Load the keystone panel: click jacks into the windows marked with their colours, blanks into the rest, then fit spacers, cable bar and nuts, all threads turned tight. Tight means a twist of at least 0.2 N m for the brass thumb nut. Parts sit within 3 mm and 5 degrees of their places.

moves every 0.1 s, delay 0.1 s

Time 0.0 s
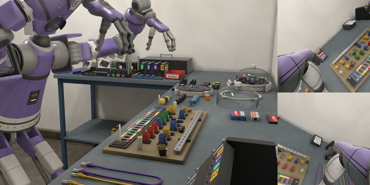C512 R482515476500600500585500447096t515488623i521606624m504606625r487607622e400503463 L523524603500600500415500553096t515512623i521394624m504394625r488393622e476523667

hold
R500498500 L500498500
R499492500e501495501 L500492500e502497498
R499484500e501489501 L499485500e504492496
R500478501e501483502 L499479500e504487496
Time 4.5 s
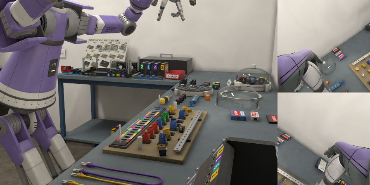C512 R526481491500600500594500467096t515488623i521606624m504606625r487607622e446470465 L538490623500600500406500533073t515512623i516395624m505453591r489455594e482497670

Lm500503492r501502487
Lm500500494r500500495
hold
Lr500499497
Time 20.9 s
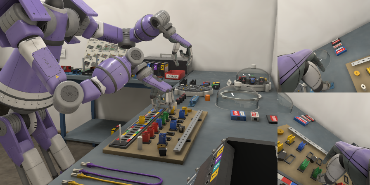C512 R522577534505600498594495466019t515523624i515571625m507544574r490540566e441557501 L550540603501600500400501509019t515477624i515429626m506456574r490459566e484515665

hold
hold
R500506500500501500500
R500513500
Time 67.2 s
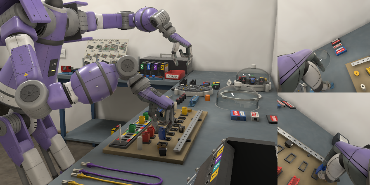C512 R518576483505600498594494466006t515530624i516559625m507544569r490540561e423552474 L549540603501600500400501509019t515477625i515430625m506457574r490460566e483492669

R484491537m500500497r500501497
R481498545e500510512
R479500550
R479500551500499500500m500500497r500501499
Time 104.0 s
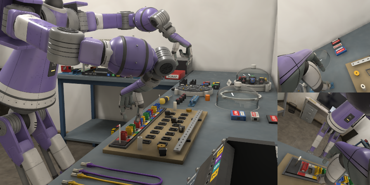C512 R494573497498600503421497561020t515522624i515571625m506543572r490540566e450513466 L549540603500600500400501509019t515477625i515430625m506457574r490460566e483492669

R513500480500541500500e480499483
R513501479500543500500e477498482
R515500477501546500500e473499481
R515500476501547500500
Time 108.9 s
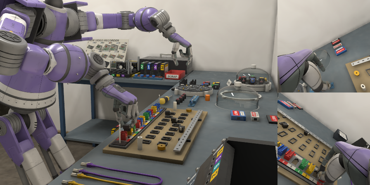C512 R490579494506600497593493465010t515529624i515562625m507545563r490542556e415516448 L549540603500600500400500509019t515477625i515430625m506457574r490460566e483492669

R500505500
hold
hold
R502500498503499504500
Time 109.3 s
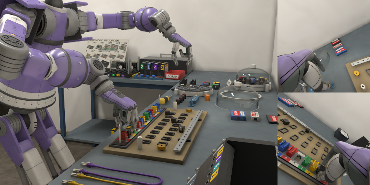C512 R490582495506600497594494465010t515529624i515562625m507545563r490542556e415518448 L549540603501600500400501509019t515477625i515430625m506457574r490460566e483492669

R502501498506499507500
R502502499505499505500
R501503499
R500504500
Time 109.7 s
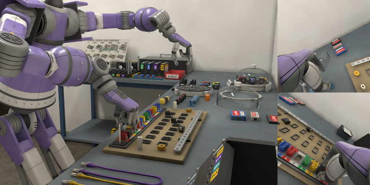C512 R490583494499600503594502466010t515529624i515562625m507545563r490542556e415516448 L549540603501600500400501509019t515477625i515430625m506457574r490460566e483492669

R499505500
R500505500
R500504500
R500502500
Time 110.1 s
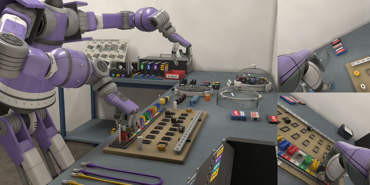C512 R490584494499600503594502466010t515529624i515562625m507545563r490542556e415517448 L549540603501600500400501509019t515477625i515430625m506457574r490460566e483492669

hold
hold
Rt500507498i501494499
Rt501500500i500499500
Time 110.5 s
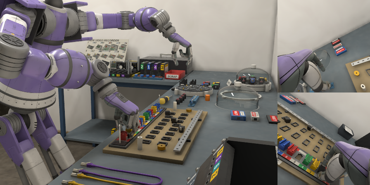C512 R490585494499600503594502466010t515529624i515562625m507545563r490542556e415517448 L549540603501600500400501509019t515477625i515430625m506457574r490460566e483492669

Rt500499500i500501500
Rt500498500i500501500
Rt500498500i500502500
Rt500498500i500503500
Rt500497500i500503500
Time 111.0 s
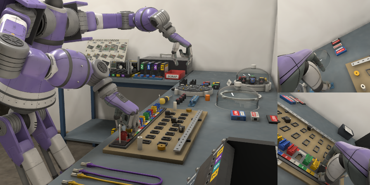C512 R490585494499600503594502466014t515526624i515564625m507545563r490542556e415517448 L549540603501600500400501509019t515477625i515430625m506457574r490460566e483492669

Ri500503500m500499505r500499504
Ri500503500m500499506r500498506
Rm500500506r500497507
R500497500i500502500m499500506r500499506
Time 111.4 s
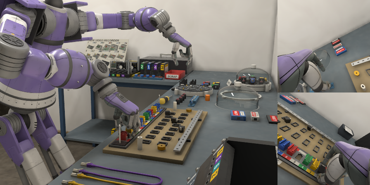C512 R490585494499600503594502466017t515523624i515568625m507544567r490541559e415517448 L549540603501600500400501509019t515477625i515430625m506457574r490460566e483492669

R499492500m499500505r500500504
R501490499500500501500m500500502
R505492498m500500502r500500501e506493499
R510496497501500502500r500500501
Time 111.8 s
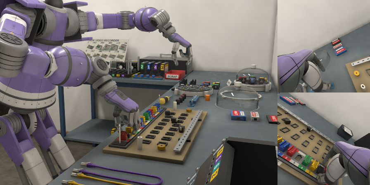C512 R490582494499600503594502466019t515523624i515570625m506544573r490540565e415516448 L549540603501600500400501509019t515477625i515430625m506457574r490460566e483492669

R513500496501500503500
R512503496
R506506498500500501500
R501510499
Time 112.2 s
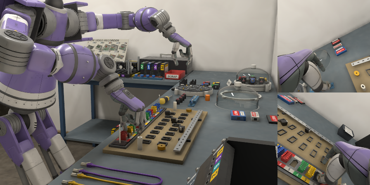C512 R495582493496600504594505466019t515523624i515570625m506543574r490540566e419515448 L549540603501600500400501509019t515477625i515430625m506457574r490460566e483492669

R500513500
R499516500
Rt501502500
R497510499t502503501
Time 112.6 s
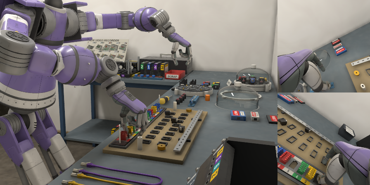C512 R496583493495600505594506467021t514521624i515570625m506543574r490540566e420516449 L549540603501600500400501509019t515477625i515430625m506457574r490460566e483492669

R497499499t502503501
R498494499t502503501
R500494500
Rt500499500
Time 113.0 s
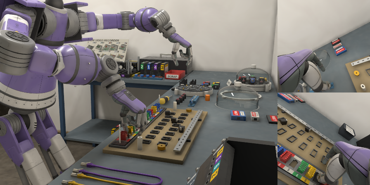C512 R495582492494600505594507466018t515524625i515570625m506543574r490540566e419515449 L549540603500600500400500509019t515477625i515430625m506457574r490460566e483492669

R500499500
hold
R501493500500499500500t500499500i500501500
R503481501500497500500
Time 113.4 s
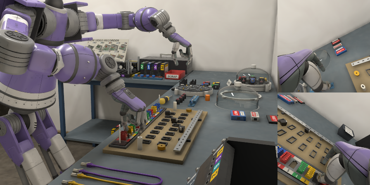C512 R495581492495600504594506466019t515523625i515570625m506543574r490540566e419515449 L549540603501600500400501509019t515477625i515430625m506457574r490460566e483492669

R511477505500490499500
R522484511499478498500e511488501
R533492517499467498500e520489505
R540497520499459498500
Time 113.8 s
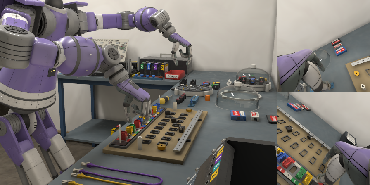C512 R500574495496600503598504483020t515523625i516571625m506543574r490540566e421511448 L549540603501600500400501509019t515477625i515430625m506457574r490460566e483492669

R540500519500459497500e531490512
R538500518501462496500e532491514
R536499516501465496500
R534500515501466497500
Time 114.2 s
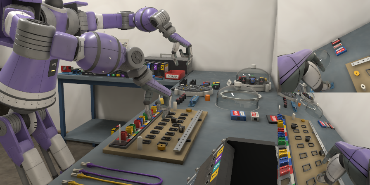C512 R517573503499600501591501541020t515523625i516572625m506543574r490540566e435507453 L549540603501600500400501509019t515477625i515430625m506457574r490460566e483492669

R534499515502467497500
R531502515502468497500
R528508513502471497500
R521513510501477498500
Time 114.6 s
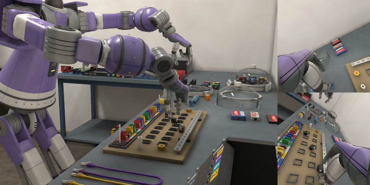C512 R532573510502600503560496580020t515523625i516572625m506543574r490540566e450512466 L549540603501600500400501509019t515477625i515430625m506457574r490460566e483492669

R510515505500488499500
R503513501
R500508499
hold
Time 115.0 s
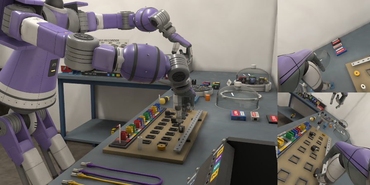C512 R538579513502600505542494590020t515523625i516572625m506543574r490540566e458518477 L549540603501600500400501509019t515477625i515430625m506457574r490460566e483492669

hold
R500507499
R500514499
R500515499
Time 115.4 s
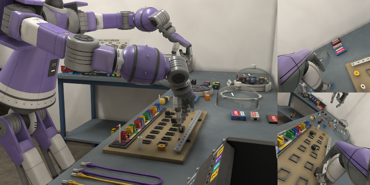C512 R538580512503600505542495590020t515523625i516572625m506543574r490540566e458518478 L549540603501600500400501509019t515477625i515430625m506457574r490460566e483492669

R500511500t500504500i500498500
Rt500506500i500496500
R500502500
Rt500505500i500496500
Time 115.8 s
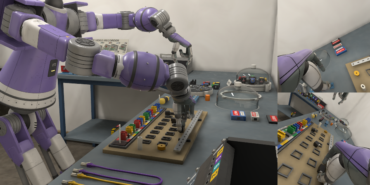C512 R538585512503600505542495590016t515526625i516570625m506543574r490540566e458521480 L549540603501600500400501509019t515477625i515430625m506457574r490460566e483492669

R500500500t499505500i499496500
Ri499496500
Rt500501500i499500500
Rt501506498i501494498m500500499r500500499
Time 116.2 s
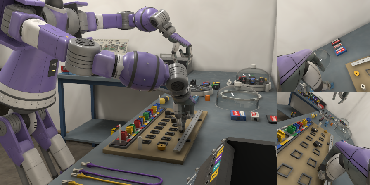C512 R538585512503600505543495590010t515530625i515567626m506543574r490540566e458521480 L549540603501600500400501509019t515477625i515430625m506457574r490460566e483492669

Rt502511496i502489497m500500497r500500497
Rt501514495i502486496
R500498500t501513496m500500497r500500497
R500484500m500500497r500500497
